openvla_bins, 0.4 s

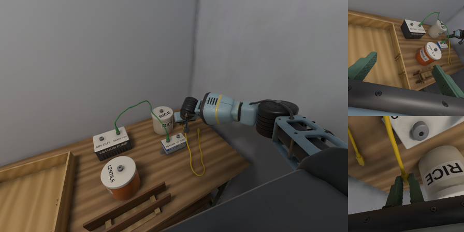R 47 39 798, -11 38 92, -98 14 -17, 13. L -497 250 218, 19 -13 97, 95 -22 -21, 110. Base. Head -20 39. Camera 635, 0 -78 -63

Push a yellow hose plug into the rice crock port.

109 98 88 119 135 200 1 128 128 128 128 128 128 255 128 128 128 128 128
